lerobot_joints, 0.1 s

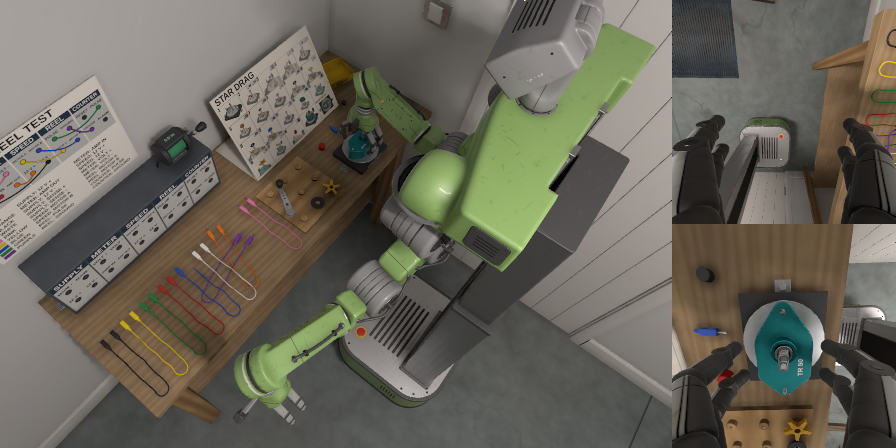R joints 1 -10 37 80 128 138 -53, 464 -201 73, 0 0 -100, -100 0 0, 88, tips 18 -54 147, 18 49 147, -18 50 147, -18 -50 147. L joints 80 -25 79 62 113 156 -146, 151 567 190, 1 -1 -100, 100 0 1, 126, tips 18 74 147, 18 -74 147, -18 -74 147, -18 74 147. Torso joints 798. Base. Camera -26 639 1309, 26 -39 -88, -79 -62 4
{"right_j1.pos": 0.6, "right_j2.pos": -9.8, "right_j3.pos": 37.2, "right_j4.pos": 80.4, "right_j5.pos": 127.6, "right_j6.pos": 137.7, "right_j7.pos": -53.1, "right_grip.pos": 70, "right_thumb_x.pos": 18.5, "right_thumb_y.pos": -54.4, "right_thumb_z.pos": 147.1, "right_index_x.pos": 18.4, "right_index_y.pos": 49.3, "right_index_z.pos": 146.8, "right_middle_x.pos": -18.4, "right_middle_y.pos": 49.9, "right_middle_z.pos": 146.8, "right_ring_x.pos": -18.4, "right_ring_y.pos": -49.6, "right_ring_z.pos": 146.8, "left_j1.pos": 79.7, "left_j2.pos": -25.4, "left_j3.pos": 79.5, "left_j4.pos": 61.6, "left_j5.pos": 113.5, "left_j6.pos": 156.2, "left_j7.pos": -146.5, "left_grip.pos": 100, "left_thumb_x.pos": 18.4, "left_thumb_y.pos": 74.0, "left_thumb_z.pos": 146.6, "left_index_x.pos": 18.4, "left_index_y.pos": -74.1, "left_index_z.pos": 146.5, "left_middle_x.pos": -18.4, "left_middle_y.pos": -74.1, "left_middle_z.pos": 146.5, "left_ring_x.pos": -18.4, "left_ring_y.pos": 74.1, "left_ring_z.pos": 146.5, "t1.pos": 797.5, "forward.pos": 0.0, "left.pos": 0.0, "turn_left.pos": 0.0}

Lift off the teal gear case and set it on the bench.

{"right_j1.pos": 0.7, "right_j2.pos": -9.2, "right_j3.pos": 34.9, "right_j4.pos": 80.5, "right_j5.pos": 129.8, "right_j6.pos": 134.6, "right_j7.pos": -51.1, "right_grip.pos": 66, "right_thumb_x.pos": 18.5, "right_thumb_y.pos": -49.2, "right_thumb_z.pos": 147.1, "right_index_x.pos": 18.4, "right_index_y.pos": 46.3, "right_index_z.pos": 146.8, "right_middle_x.pos": -18.4, "right_middle_y.pos": 46.3, "right_middle_z.pos": 146.8, "right_ring_x.pos": -18.4, "right_ring_y.pos": -46.6, "right_ring_z.pos": 146.8, "left_j1.pos": 79.7, "left_j2.pos": -25.4, "left_j3.pos": 79.5, "left_j4.pos": 61.6, "left_j5.pos": 113.5, "left_j6.pos": 156.2, "left_j7.pos": -146.5, "left_grip.pos": 100, "left_thumb_x.pos": 18.4, "left_thumb_y.pos": 74.0, "left_thumb_z.pos": 146.6, "left_index_x.pos": 18.4, "left_index_y.pos": -74.1, "left_index_z.pos": 146.5, "left_middle_x.pos": -18.4, "left_middle_y.pos": -74.1, "left_middle_z.pos": 146.5, "left_ring_x.pos": -18.4, "left_ring_y.pos": 74.1, "left_ring_z.pos": 146.5, "t1.pos": 797.5, "forward.pos": 0.0, "left.pos": 0.0, "turn_left.pos": 0.0}
